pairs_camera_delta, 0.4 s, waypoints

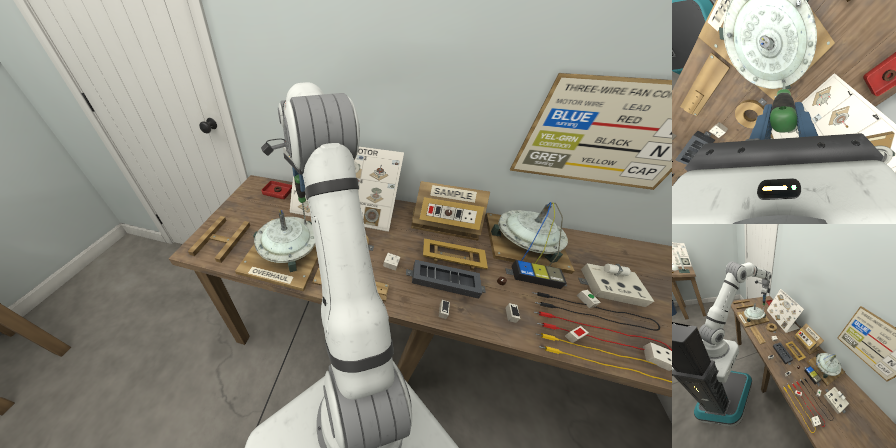R -114 -129 852, 0 73 69, -54 -58 61, 31. Base. Head -35 43. Camera 706, 0 -74 -68

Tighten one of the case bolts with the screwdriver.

position x=-2 y=+3 z=+6 rotation rx=-0.9 ry=+38.5 rz=+36.0 grip=-9 | base forward=+0 left=+0 turn_left=+0.0
